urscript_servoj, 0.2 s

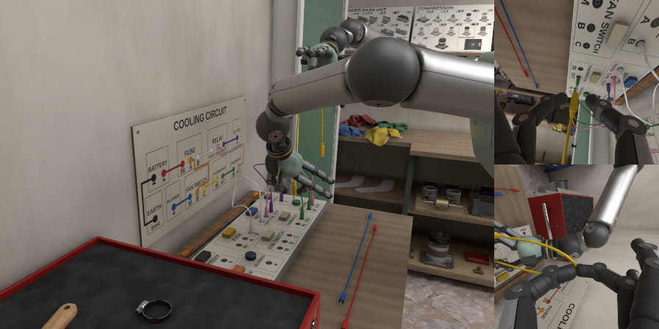R joints 107 48 -86 111 -31 26 97, 528 37 455, 10 90 -42, 5 41 91, 0, tips 0 -9 129, 23 77 145, 0 5 132, -23 77 145. L joints 105 34 -114 92 -45 33 -23, 565 53 174, -10 -55 -83, 99 -4 -9, 23, tips 0 21 145, 23 -102 130, 0 -20 147, -23 -102 129. Torso joints 725. Base. Camera 381 1023 544, 29 -91 -29, -95 -30 1
servoj([1.8689, 0.8298, -1.5079, 1.9321, -0.5438, 0.4551, 1.6967]) # right
rq_move(255) # right
set_thumb([0.000, -0.009, 0.129]) # right
set_index([0.023, 0.077, 0.145]) # right
set_middle([0.000, 0.005, 0.132]) # right
set_ring([-0.023, 0.077, 0.145]) # right
servoj([1.8290, 0.5943, -1.9846, 1.6097, -0.7934, 0.5683, -0.3945]) # left
rq_move(208) # left
set_thumb([0.000, 0.021, 0.145]) # left
set_index([0.023, -0.102, 0.130]) # left
set_middle([0.000, -0.020, 0.147]) # left
set_ring([-0.023, -0.102, 0.129]) # left
set_torso([0.725])
set_base([0.000, 0.000, 0.0000])

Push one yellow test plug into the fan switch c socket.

servoj([1.8699, 0.8296, -1.5073, 1.9325, -0.5442, 0.4554, 1.6979]) # right
set_thumb([0.000, -0.001, 0.124]) # right
set_index([0.023, 0.078, 0.145]) # right
set_middle([0.000, -0.008, 0.122]) # right
set_ring([-0.023, 0.078, 0.145]) # right
servoj([1.8448, 0.5646, -1.9967, 1.6045, -0.7768, 0.5821, -0.3752]) # left
set_thumb([0.000, 0.022, 0.144]) # left
set_base([0.000, 0.000, 0.0001])
